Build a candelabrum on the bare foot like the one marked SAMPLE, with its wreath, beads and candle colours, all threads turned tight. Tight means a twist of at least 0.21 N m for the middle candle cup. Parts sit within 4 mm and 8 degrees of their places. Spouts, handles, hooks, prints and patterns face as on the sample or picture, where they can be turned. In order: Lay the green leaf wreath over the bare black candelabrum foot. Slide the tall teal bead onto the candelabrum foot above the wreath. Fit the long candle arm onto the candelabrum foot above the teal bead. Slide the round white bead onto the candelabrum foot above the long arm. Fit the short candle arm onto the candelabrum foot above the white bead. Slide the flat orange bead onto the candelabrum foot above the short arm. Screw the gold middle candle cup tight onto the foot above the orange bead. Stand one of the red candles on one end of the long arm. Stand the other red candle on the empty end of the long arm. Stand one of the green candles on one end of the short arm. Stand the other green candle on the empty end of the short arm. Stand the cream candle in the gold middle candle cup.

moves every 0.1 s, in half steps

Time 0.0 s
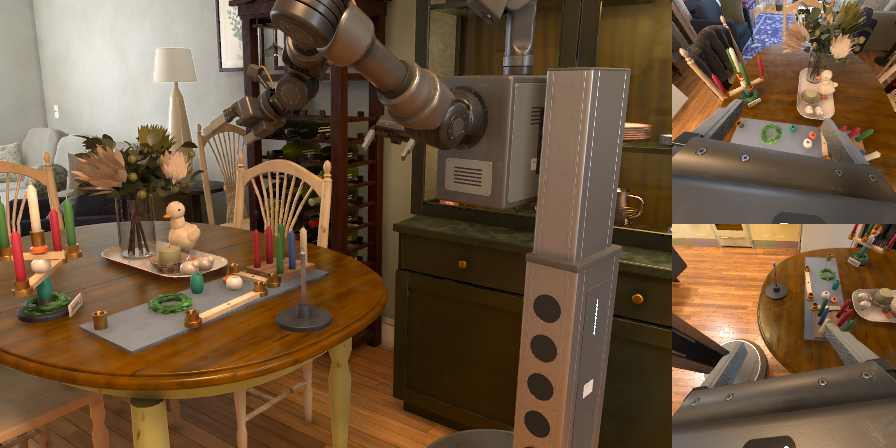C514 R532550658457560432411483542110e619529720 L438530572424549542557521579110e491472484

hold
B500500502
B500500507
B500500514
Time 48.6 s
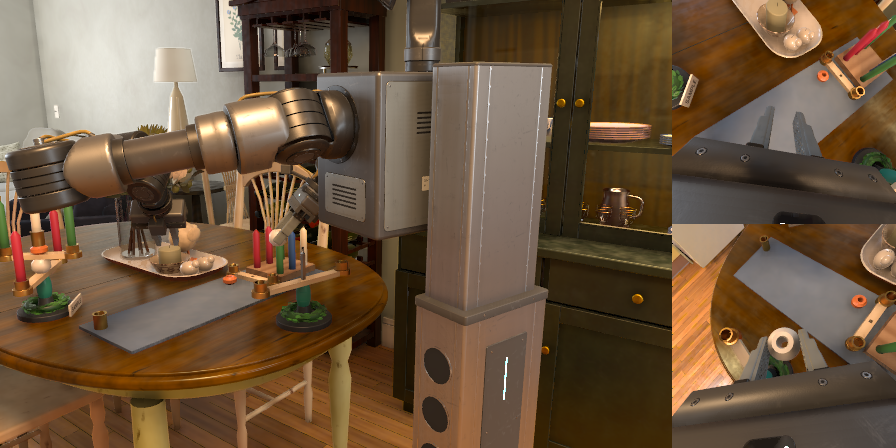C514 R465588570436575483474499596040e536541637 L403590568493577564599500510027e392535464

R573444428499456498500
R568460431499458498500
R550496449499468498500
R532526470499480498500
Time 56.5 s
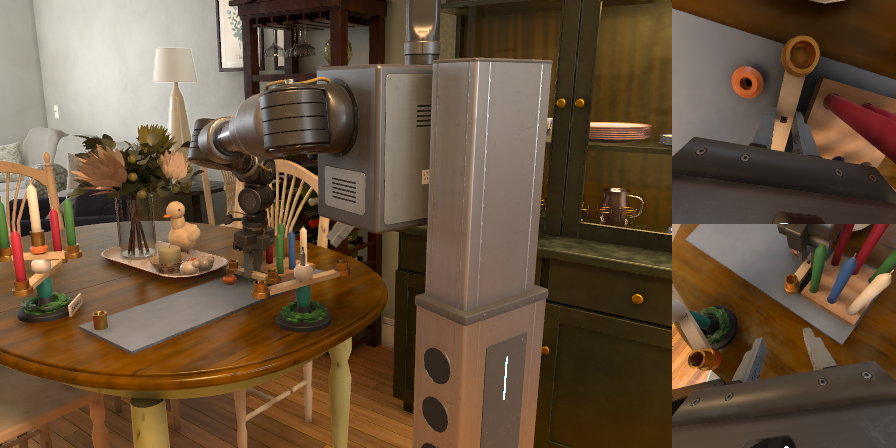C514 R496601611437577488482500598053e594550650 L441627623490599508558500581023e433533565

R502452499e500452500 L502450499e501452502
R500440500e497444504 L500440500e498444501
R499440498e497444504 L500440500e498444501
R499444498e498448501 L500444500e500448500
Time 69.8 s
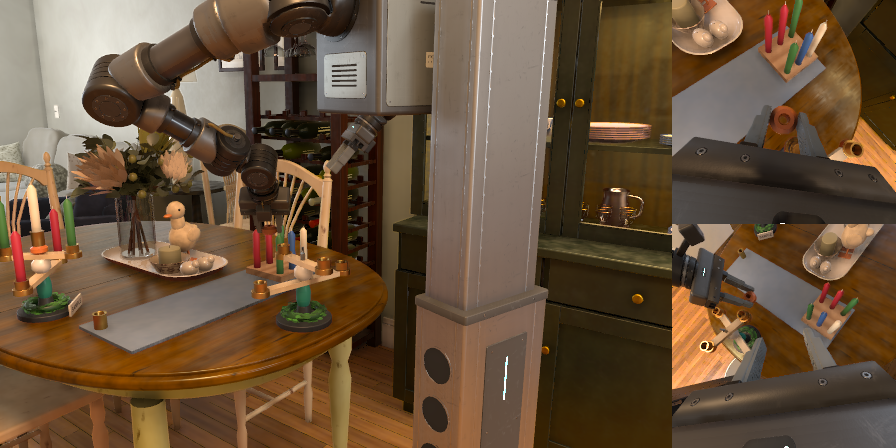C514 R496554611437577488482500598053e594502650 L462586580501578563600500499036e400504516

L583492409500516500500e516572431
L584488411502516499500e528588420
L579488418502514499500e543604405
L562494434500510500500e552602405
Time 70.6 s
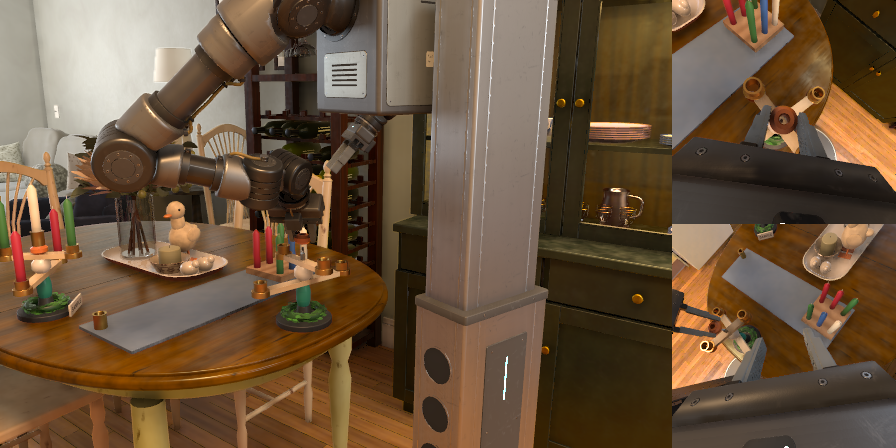C514 R496554610437577488482500598053e594502650 L481585559508578563599500486036e411530491

hold
hold
hold
L499512498
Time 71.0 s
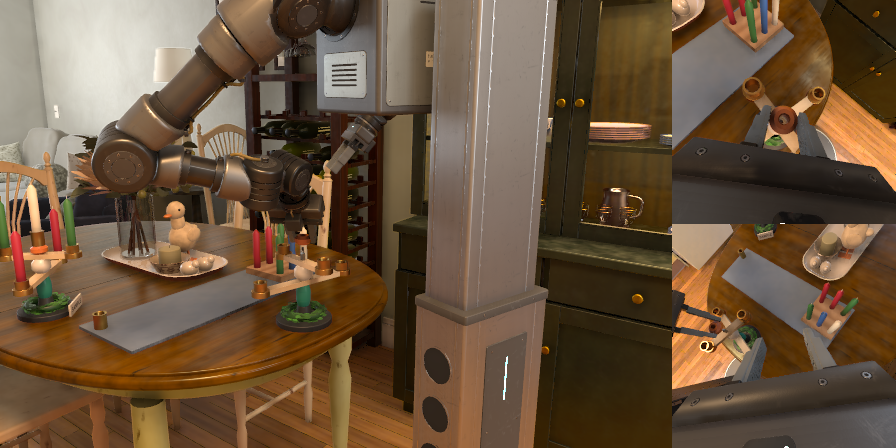C514 R496554610437577488482500598053e594502650 L481586559508578563599500486036e412531491

L499524498499500498500
L500532500
L500532500
L500532500
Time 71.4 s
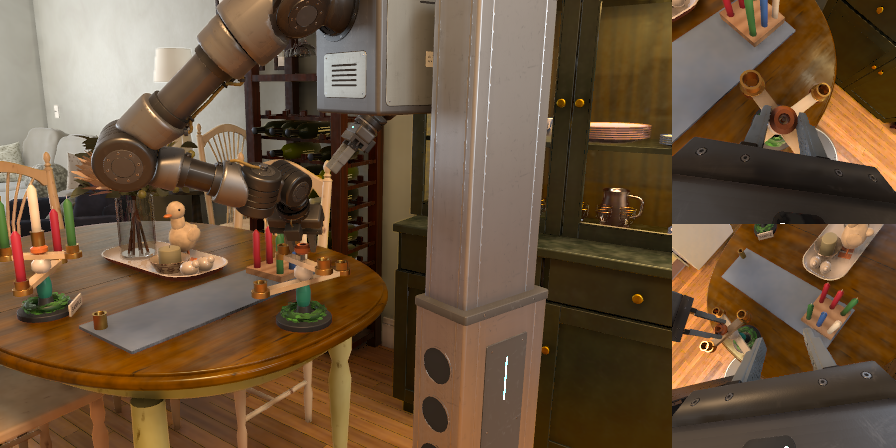C514 R496554611437577488482500598053e594502650 L481592559509578562599500486036e411530492

L499530498e501500511
Le501500511
L500508500
hold
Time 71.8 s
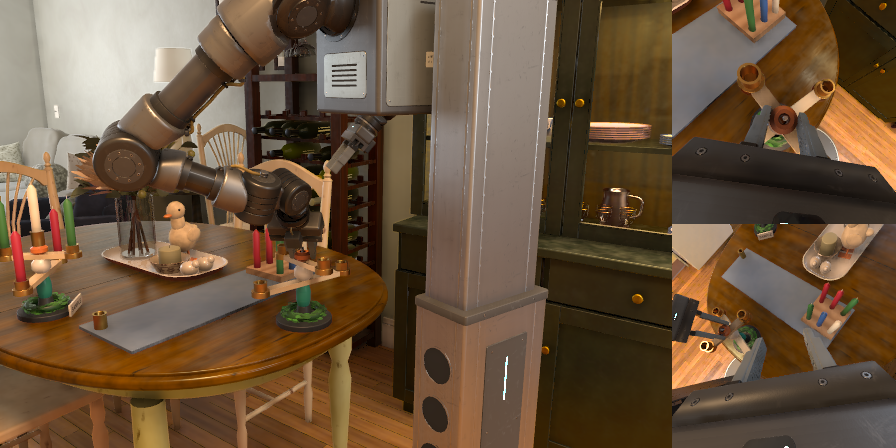C514 R496554610437577488482500598053e594502650 L481595559509578562599500486036e412530493

hold
hold
L500500500498500501512
hold
hold
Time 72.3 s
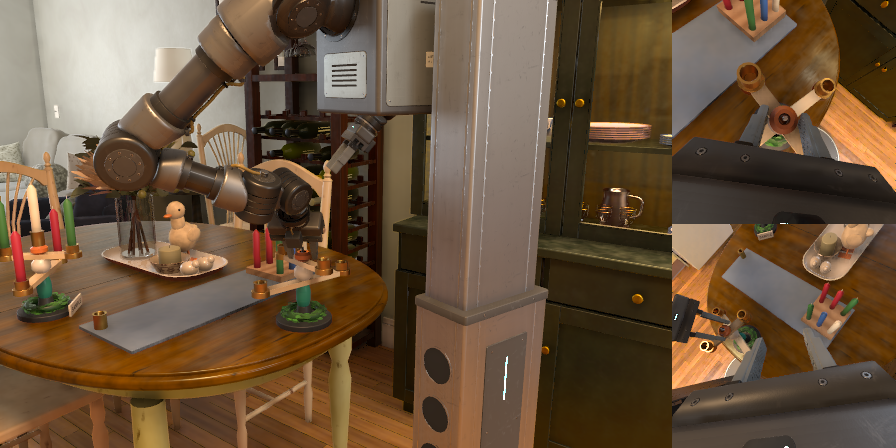C514 R496554610437577488482500598053e594502650 L481595559509578562599500486048e412530494

hold
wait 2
L499494489
L496484471
L480478449499496498500
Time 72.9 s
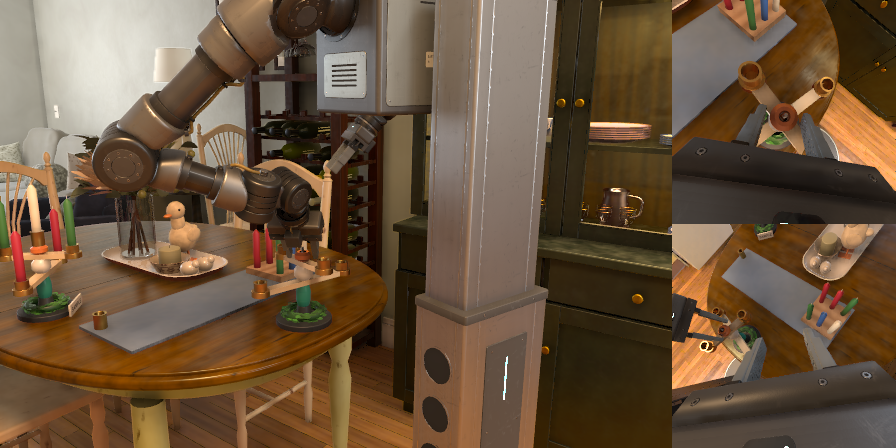C514 R496554611437577488482500598053e594502650 L481594557509578561599500486048e412531491

L457478435496490497500
L428488440490480494500
L404508467485472492500e442416472
L386524490482468491500e435400505
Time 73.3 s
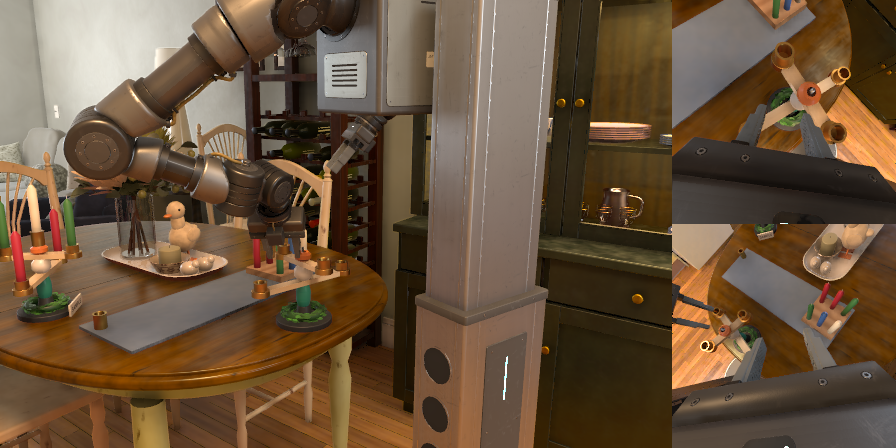C514 R496554610437577488482500598053e594502650 L469592546505581558600496497048e405521480

L380532500481464490500e445404511
L379532498479464491500e457418509
L380530495479464491500
L379530493479464491500
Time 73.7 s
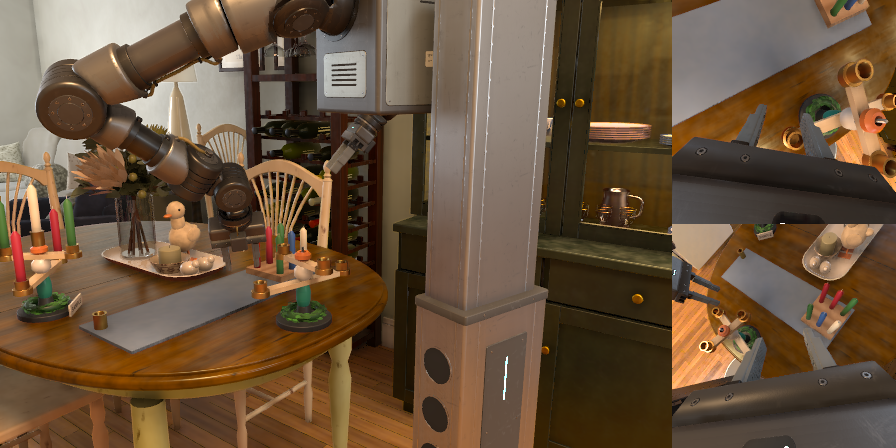C514 R496554611437577488482500598053e594502650 L446598546498588548597491521048e396506481

L382528494478464489500
L383530496478464489500
L384530498479464491500
L385530497479464491500e492476527
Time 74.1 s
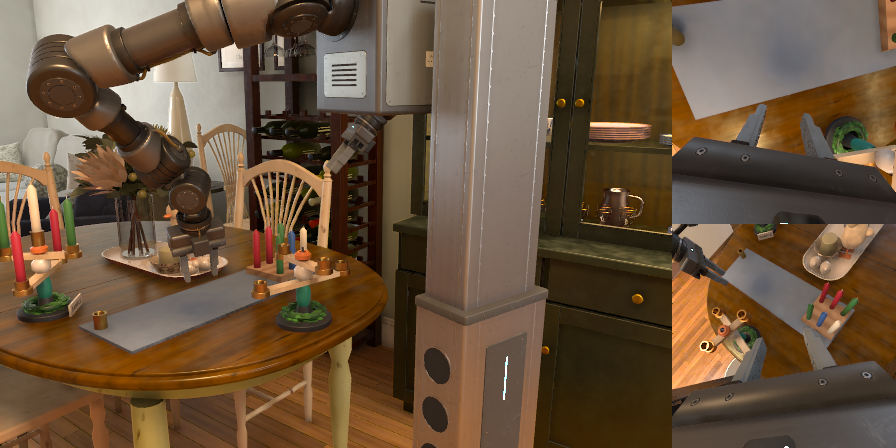C514 R496554611437577488482500598053e594502650 L423603546495594535589489545048e393498483

L385528495479464491500
L387528496479464491500
L385528495479464491500
L385528497480464492500
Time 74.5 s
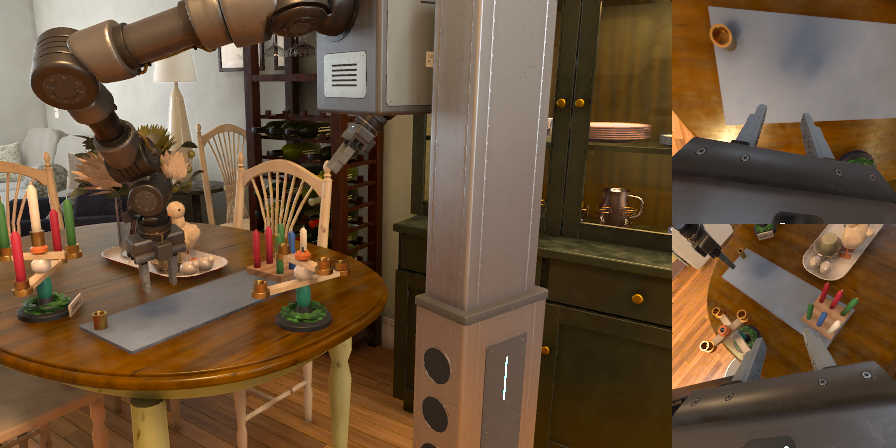C514 R496554610437577488482500598053e594502650 L401609545494598520574490566048e392496489

L387528496480466492500
L390528497480466492500
L390528497479466491500
L403528496483470493500
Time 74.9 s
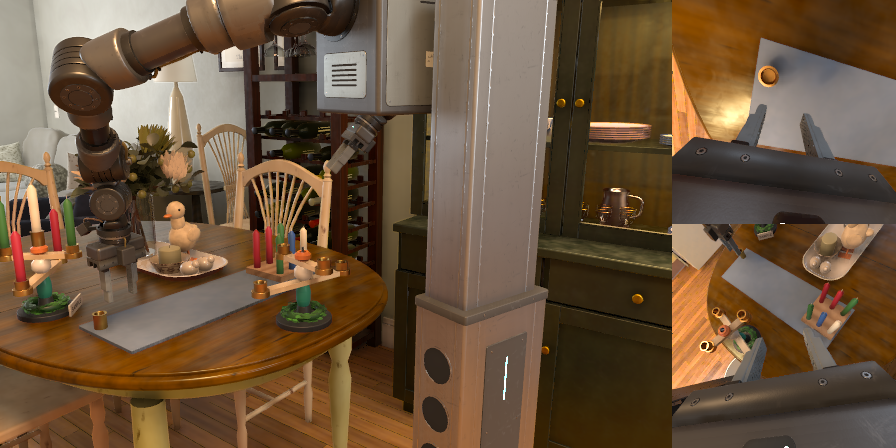C514 R496554610437577488482500598053e594502650 L379615544498600506557496582048e394499500

L428528497488476495500
L456526498493486499500
L481520499
L493510499
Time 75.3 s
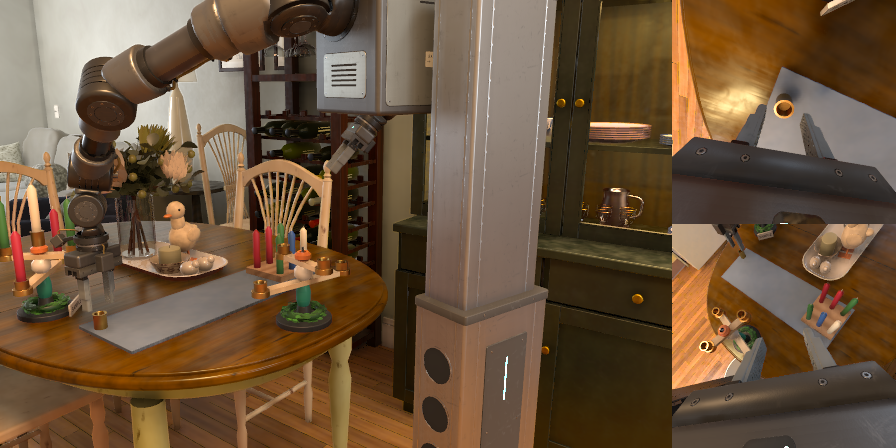C514 R496554611437577488482500598053e594502650 L369620544500600500547500588048e400506511

L499504498500500500500
hold
hold
hold
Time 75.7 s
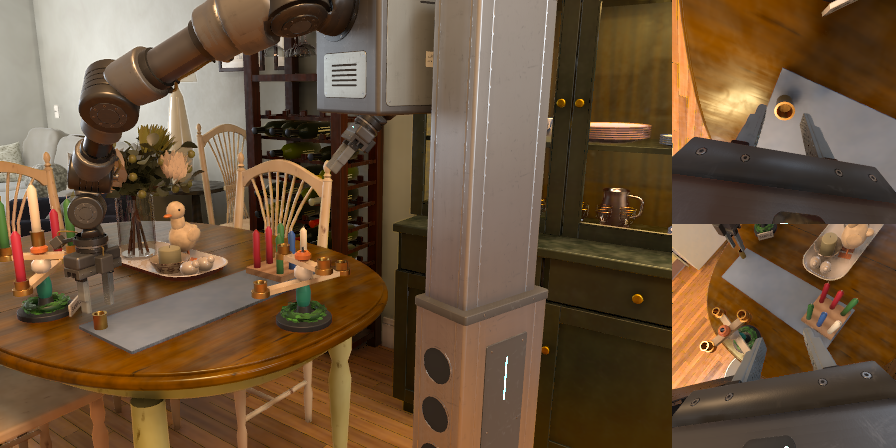C514 R496554610437577488482500598053e594502650 L369620544500600500547500588048e400507511

L500518500
L500538500
L503550501
L501546502
